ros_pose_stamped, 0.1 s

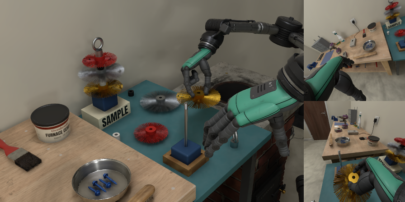R 506 -103 182, -25 47 -85, 88 48 0, 17, tips 16 25 124, 15 68 125, 6 45 63, -10 42 56, -22 41 51. L 362 403 385, 0 0 -100, -100 0 0, 96, tips 15 12 123, 21 -106 124, 4 -106 125, -13 -107 122, -28 -104 102. Base. Camera 379 930 793, 22 -82 -52, -97 -23 -5
right_pose: {position: {x: 0.5060, y: -0.1034, z: 0.1825}, orientation: {x: -0.491, y: -0.827, z: -0.142, w: 0.235}}
right_gripper: {position: 0.0167}
right_thumb: {thumb_x: 0.0156, thumb_y: 0.0249, thumb_z: 0.1239}
right_index: {index_x: 0.0154, index_y: 0.0684, index_z: 0.1252}
right_middle: {middle_x: 0.0062, middle_y: 0.0449, middle_z: 0.0627}
right_ring: {ring_x: -0.0102, ring_y: 0.0422, ring_z: 0.0563}
right_little: {little_x: -0.0217, little_y: 0.0414, little_z: 0.0515}
left_pose: {position: {x: 0.3616, y: 0.4031, z: 0.3850}, orientation: {x: 0.707, y: -0.707, z: 0.001, w: 0.001}}
left_gripper: {position: 0.0960}
left_thumb: {thumb_x: 0.0151, thumb_y: 0.0120, thumb_z: 0.1231}
left_index: {index_x: 0.0211, index_y: -0.1057, index_z: 0.1242}
left_middle: {middle_x: 0.0040, middle_y: -0.1062, middle_z: 0.1253}
left_ring: {ring_x: -0.0125, ring_y: -0.1069, ring_z: 0.1215}
left_little: {little_x: -0.0281, little_y: -0.1044, little_z: 0.1022}
base: {forward: 0.0000, left: 0.0000, turn_left: 0.000}

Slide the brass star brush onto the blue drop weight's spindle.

right_pose: {position: {x: 0.5103, y: -0.0779, z: 0.2381}, orientation: {x: -0.417, y: -0.866, z: -0.121, w: 0.246}}
right_gripper: {position: 0.0015}
right_thumb: {thumb_x: 0.0169, thumb_y: 0.0413, thumb_z: 0.1194}
right_index: {index_x: 0.0173, index_y: 0.0512, index_z: 0.1204}
right_middle: {middle_x: 0.0062, middle_y: 0.0449, middle_z: 0.0626}
right_ring: {ring_x: -0.0101, ring_y: 0.0436, ring_z: 0.0555}
right_little: {little_x: -0.0210, little_y: 0.0406, little_z: 0.0521}
left_pose: {position: {x: 0.3613, y: 0.4033, z: 0.3852}, orientation: {x: 0.707, y: -0.707, z: 0.001, w: 0.001}}
